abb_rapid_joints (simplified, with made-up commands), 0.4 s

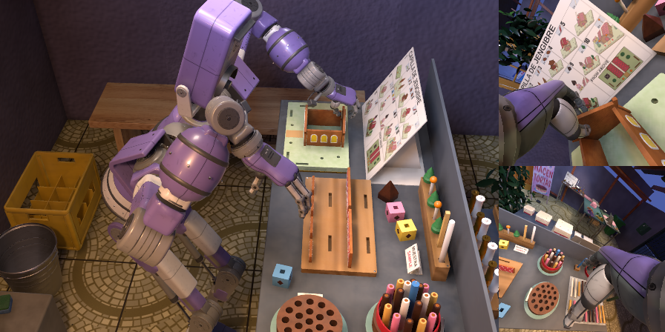R joints 148 62 -64 108 -86 110 -134, 417 -270 1285, 0 0 -100, 100 0 0, 96, tips 15 -12 123, 21 106 124, 4 106 125, -13 107 122. L joints 70 114 -72 128 33 -45 64, 345 530 924, -4 35 -94, -96 -29 -7, 24, tips 15 -28 124, 24 -67 126, 6 -67 126, -10 -40 66. Torso joints 413. Base. Camera 740 -1106 2171, -31 68 -66, 92 39 -3
T_ROB_R: MoveAbsJ [148.2,62.3,-63.8,108.0,-86.4,110.5,-134.3], v10, fine, tool0;
T_ROB_R: g_MoveTo 96.0;
T_ROB_R: Set_thumb [15.0,-12.0,123.1];
T_ROB_R: Set_index [21.1,105.6,124.2];
T_ROB_R: Set_middle [4.0,106.3,125.3];
T_ROB_R: Set_ring [-12.5,106.7,121.6];
T_ROB_L: MoveAbsJ [70.3,114.2,-72.2,127.5,32.5,-45.2,63.9], v10, fine, tool0;
T_ROB_L: g_MoveTo 24.0;
T_ROB_L: Set_thumb [14.7,-27.6,124.2];
T_ROB_L: Set_index [24.2,-66.5,125.6];
T_ROB_L: Set_middle [6.1,-66.8,125.7];
T_ROB_L: Set_ring [-9.9,-40.2,66.0];
Set_torso [413.0];
Set_base [0.0,0.0,0.0];

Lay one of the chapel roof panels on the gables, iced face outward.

T_ROB_L: MoveAbsJ [70.3,115.6,-69.3,129.2,36.2,-46.6,61.9], v50, fine, tool0;
T_ROB_L: g_MoveTo 24.2;
T_ROB_L: Set_thumb [14.8,-26.9,124.0];
T_ROB_L: Set_index [24.1,-66.6,125.6];
T_ROB_L: Set_ring [-9.9,-40.3,65.3];
Set_base [0.0,-0.1,0.0];
